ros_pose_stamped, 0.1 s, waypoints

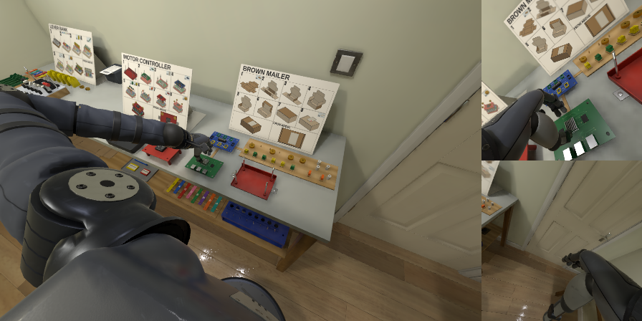R 357 -452 331, 0 0 -100, 100 0 0, 96, tips 15 -12 123, 21 106 124, 4 106 125, -13 107 122, -28 104 102. L 403 470 55, 0 0 -100, -97 -23 0, 33, tips 15 -23 124, 24 -71 125, 6 -71 125, -10 -40 66, -22 -39 59. Base. Head 38 50. Camera 110 48 621, 50 40 -77, 62 -78 0
right_pose: {position: {x: 0.3574, y: -0.4517, z: 0.3311}, orientation: {x: -0.707, y: -0.707, z: 0.000, w: 0.000}}
right_gripper: {position: 0.0960}
right_thumb: {thumb_x: 0.0149, thumb_y: -0.0120, thumb_z: 0.1231}
right_index: {index_x: 0.0211, index_y: 0.1056, index_z: 0.1242}
right_middle: {middle_x: 0.0039, middle_y: 0.1062, middle_z: 0.1253}
right_ring: {ring_x: -0.0126, ring_y: 0.1067, ring_z: 0.1216}
right_little: {little_x: -0.0282, little_y: 0.1044, little_z: 0.1022}
left_pose: {position: {x: 0.4026, y: 0.4699, z: 0.0545}, orientation: {x: 0.784, y: -0.621, z: -0.001, w: 0.000}}
left_gripper: {position: 0.0331}
left_thumb: {thumb_x: 0.0150, thumb_y: -0.0228, thumb_z: 0.1242}
left_index: {index_x: 0.0236, index_y: -0.0710, index_z: 0.1252}
left_middle: {middle_x: 0.0058, middle_y: -0.0708, middle_z: 0.1251}
left_ring: {ring_x: -0.0100, ring_y: -0.0399, ring_z: 0.0660}
left_little: {little_x: -0.0217, little_y: -0.0392, little_z: 0.0595}
base: {forward: 0.0000, left: 0.0000, turn_left: 0.000}
head: {pan: 0.670, tilt: 0.880}

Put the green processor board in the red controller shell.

right_pose: {position: {x: 0.3578, y: -0.4516, z: 0.3309}, orientation: {x: -0.707, y: -0.707, z: 0.000, w: 0.000}}
left_pose: {position: {x: 0.4016, y: 0.4696, z: 0.0512}, orientation: {x: 0.786, y: -0.618, z: -0.005, w: 0.001}}
left_gripper: {position: 0.0329}
left_thumb: {thumb_x: 0.0151, thumb_y: -0.0232, thumb_z: 0.1243}
left_middle: {middle_x: 0.0058, middle_y: -0.0702, middle_z: 0.1252}
left_ring: {ring_x: -0.0100, ring_y: -0.0400, ring_z: 0.0664}
left_little: {little_x: -0.0213, little_y: -0.0392, little_z: 0.0593}
base: {forward: 0.0000, left: 0.0000, turn_left: 0.001}
head: {pan: 0.667, tilt: 0.880}
